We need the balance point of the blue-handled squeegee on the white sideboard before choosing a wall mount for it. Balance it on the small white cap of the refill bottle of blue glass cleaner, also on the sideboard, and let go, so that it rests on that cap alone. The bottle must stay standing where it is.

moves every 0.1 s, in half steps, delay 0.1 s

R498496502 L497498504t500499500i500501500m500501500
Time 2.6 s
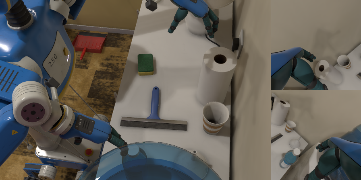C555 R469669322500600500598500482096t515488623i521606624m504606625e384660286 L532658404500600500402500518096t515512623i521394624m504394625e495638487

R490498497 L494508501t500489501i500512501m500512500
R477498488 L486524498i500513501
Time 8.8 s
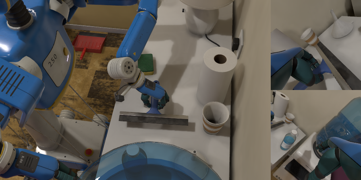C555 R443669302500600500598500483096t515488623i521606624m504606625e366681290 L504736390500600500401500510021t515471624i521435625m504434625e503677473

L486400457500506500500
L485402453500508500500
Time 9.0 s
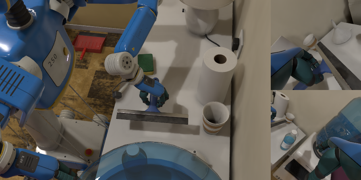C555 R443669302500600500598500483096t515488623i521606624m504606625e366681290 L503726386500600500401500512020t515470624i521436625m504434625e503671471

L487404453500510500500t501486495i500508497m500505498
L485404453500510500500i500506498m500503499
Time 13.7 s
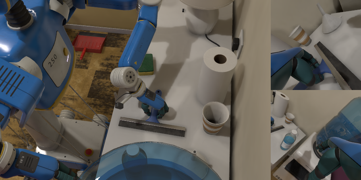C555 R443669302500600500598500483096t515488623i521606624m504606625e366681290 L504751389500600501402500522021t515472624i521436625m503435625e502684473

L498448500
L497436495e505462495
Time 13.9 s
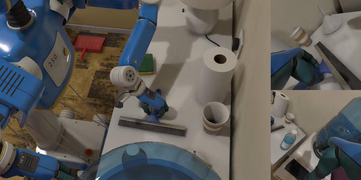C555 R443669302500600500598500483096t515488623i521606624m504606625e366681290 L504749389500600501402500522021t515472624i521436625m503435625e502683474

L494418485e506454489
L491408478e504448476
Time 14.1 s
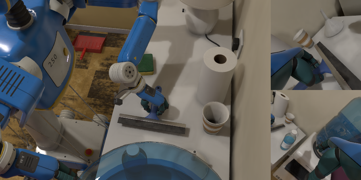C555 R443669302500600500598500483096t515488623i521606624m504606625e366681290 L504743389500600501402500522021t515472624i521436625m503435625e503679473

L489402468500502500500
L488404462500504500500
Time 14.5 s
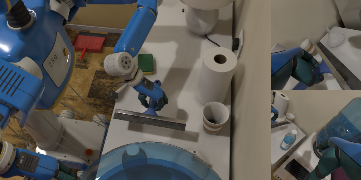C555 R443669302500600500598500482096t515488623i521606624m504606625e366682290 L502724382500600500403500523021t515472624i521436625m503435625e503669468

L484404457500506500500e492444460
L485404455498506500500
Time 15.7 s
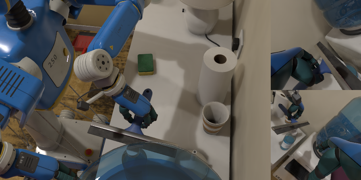C555 R442669302500600500598500482096t515488623i521606624m504606625e366681290 L491685344500600500405500532021t515472624i521436625m503435625e489643434

L488502460498502498500
L488502470
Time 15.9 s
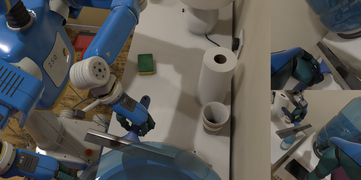C555 R443669302500600500598500483096t515488623i521606624m504606625e366681290 L489685339499600500405499532021t515472624i521436625m503435625e486643429

L492500485
hold
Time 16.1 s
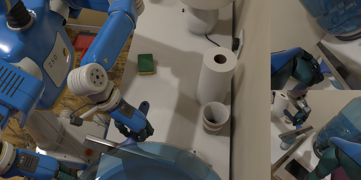C555 R443669302500600500598500483096t515488623i521606624m504606625e366681290 L488685335500600500406500533021t515472624i521436625m503435625e484644426

L499496504
hold
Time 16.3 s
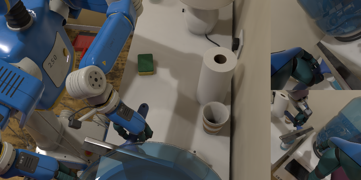C555 R442669302500600500598500483096t515488623i521606624m504606625e367681290 L488686334500600500406500533021t515472624i521436625m503435625e484644425

hold
hold
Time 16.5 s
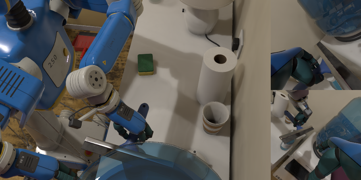C555 R443669302500600500598500483096t515488623i521606624m504606625e366681290 L488686334500600500406500533021t515472624i521436625m503435625e484644425

hold
L495496503
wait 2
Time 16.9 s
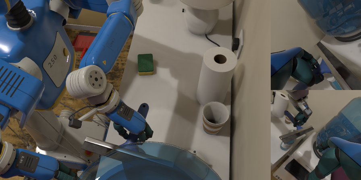C555 R443669302500600500598500483096t515488623i521606624m504606625e366681290 L488686334500600500406500533021t515472624i521436625m503435625e484644425

hold
L498508502
L498520502500500502500
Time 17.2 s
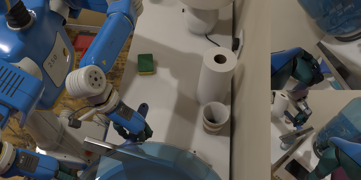C555 R443669302500600500598500483096t515488623i521606624m504606625e366681290 L488686334500600500406500533021t515472624i521436625m503435625e484644425

L498528502
L498528502
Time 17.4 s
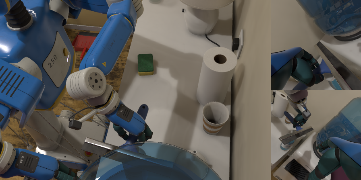C555 R443669302500600500598500483096t515488623i521606624m504606625e366681290 L488688334500600500406500533021t515472624i521436625m503435625e484645425

L498526502502500500500
L498522502
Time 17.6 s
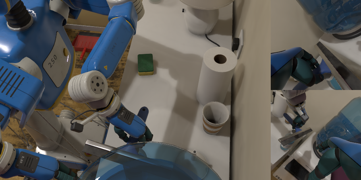C555 R443669302500600500598500483096t515488623i521606624m504606625e366681290 L488691334499600500406500533021t515472624i521436625m503435625e485647425

L498518502500500500500
L498514502
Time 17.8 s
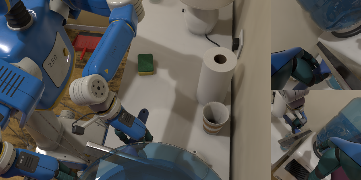C555 R443669302500600500598500483096t515488623i521606624m504606625e366681290 L488693334499600500406499533021t515472624i521436625m503435625e485648424

L497510504
L497506504
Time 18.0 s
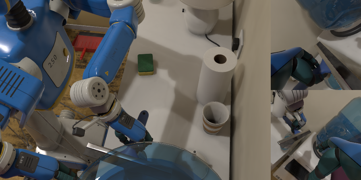C555 R443669302500600500598500483096t515488623i521606624m504606625e366681290 L488696334499600500406499533021t515472624i521436625m503435625e485649424

hold
hold
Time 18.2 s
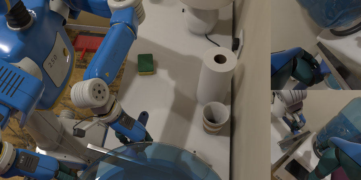C555 R443669302500600500598500483096t515488623i521606624m504606625e366681290 L488697334499600500406499533021t515472624i521436625m503435625e485650424

L497498504t501480494i500513496m501507498
Lt500493498i500505499m500502499
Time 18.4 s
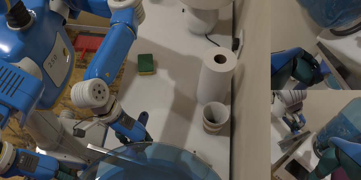C555 R443669302500600500598500483096t515488623i521606624m504606625e366681290 L488697334499600500406499533021t515472624i521436625m503435625e485650424

Lt500501500i500499500m500499500
Lt500503500i499497500m500497500
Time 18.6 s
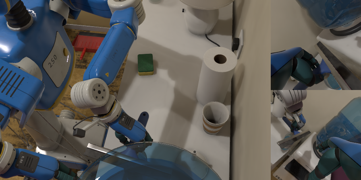C555 R443669302500600500598500483096t515488623i521606624m504606625e366681290 L488697334499600500406499533022t515472624i521436625m504434625e485650424

Lt500505500i500495500m500495500
Lt500511500i500488500m500489500
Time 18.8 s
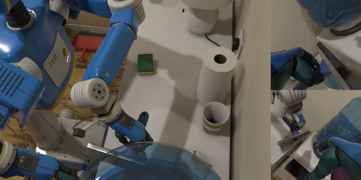C555 R443669302500600500598500483096t515488623i521606624m504606625e366681290 L488697334499600500406499533025t515474624i521434626m504433625e485650424

Lt500509500i500490500m500492500
Lt500505500i500494500
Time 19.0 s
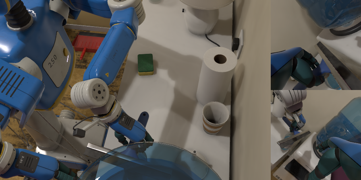C555 R443669302500600500598500483096t515488623i521606624m504606625e366681290 L488697334499600500406499533033t515478624i521430626m504429625e485650424

hold
hold
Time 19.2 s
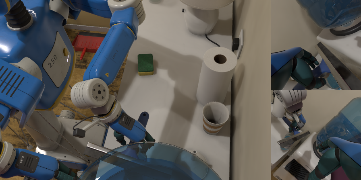C555 R443669302500600500598500482096t515488623i521606624m504606625e366681290 L488697334499600500406499533044t515483624i521423626m504424625e485650424

L500494502t500501500i500499500m501499500
L500484502
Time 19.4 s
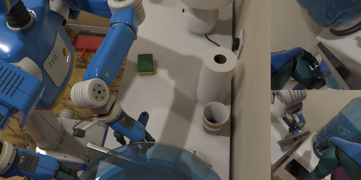C555 R443669302500600500598500482096t515488623i521606624m504606625e366681290 L488697334499600500406499533044t515483624i521424626m504424625e485650424

L498468502t500504500i500496500m500496500e492482497
L497450506e490470498
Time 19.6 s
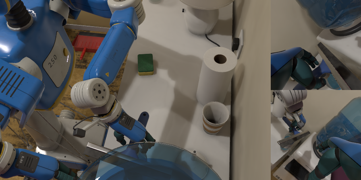C555 R443669302500600500598500483096t515488623i521606624m504606625e366681290 L488696334499600500406499533045t515483624i521423626m504423625e485650424

L499436508t500505500i500495500m500495500
L499426518t500512500i500489500m500489500
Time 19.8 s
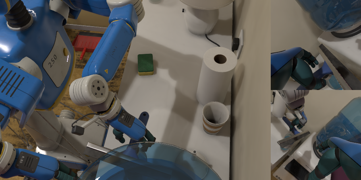C555 R443669302500600500598500483096t515488623i521606624m504606625e366681290 L488692334499600500406499533050t515486624i521421626m504420625e484647425

L500420526
L499428534
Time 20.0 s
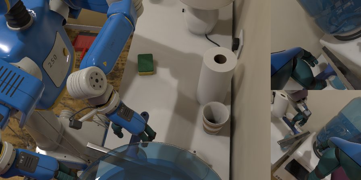C555 R442669302500600500598500483096t515488623i521606624m504606625e366681290 L488685335499600500406499533058t515489624i521416626m504417626e484644426

L498438538e500458526
L498450536e495452530
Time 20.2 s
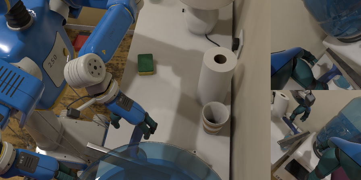C555 R443669302500600500598500483096t515488623i521606624m504606625e366681290 L488678338499600500406499533071t515496624i521410626m504410625e484640428

L499458532e496460526
L499474520
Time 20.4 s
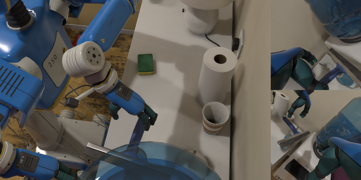C555 R443669302500600500598500483096t515488623i521606624m504606625e366681290 L488673341499600500406499533072t515497624i521410626m504410625e484635432

hold
hold
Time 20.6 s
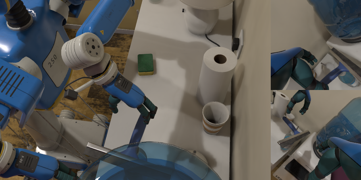C555 R442669302500600500598500482096t515488623i521606624m504606625e366681290 L488670344499600500406499533073t515497624i521410626m504410625e484633434

hold
hold
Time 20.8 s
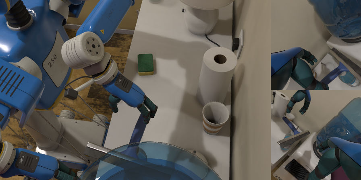C555 R443669302500600500598500483096t515488623i521606624m504606625e366681290 L488670344499600500406499533073t515497624i521410626m504410625e484633434

L497496504
hold
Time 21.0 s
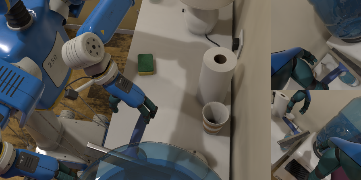C555 R443669302500600500598500483096t515488623i521606624m504606625e366681290 L488670344499600500406499533073t515497624i521410626m504410625e484633434

hold
hold
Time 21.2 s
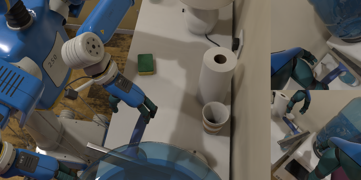C555 R443669302500600500598500482096t515488623i521606624m504606625e366681290 L488670344499600500406499533073t515497624i521410626m504410625e484633434

hold
hold
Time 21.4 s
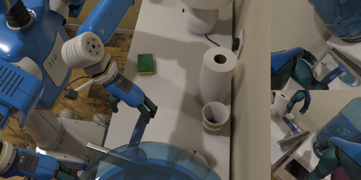C555 R443669302500600500598500482096t515488623i521606624m504606625e366681290 L488670344499600500406499533073t515497624i521410626m504410625e484633434

hold
hold
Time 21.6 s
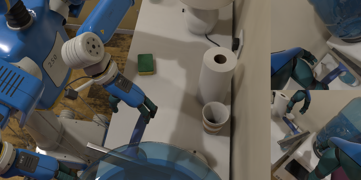C555 R443669302500600500598500483096t515488623i521606624m504606625e366681290 L488670344499600500406499533073t515497624i521410626m504410625e484633434

done
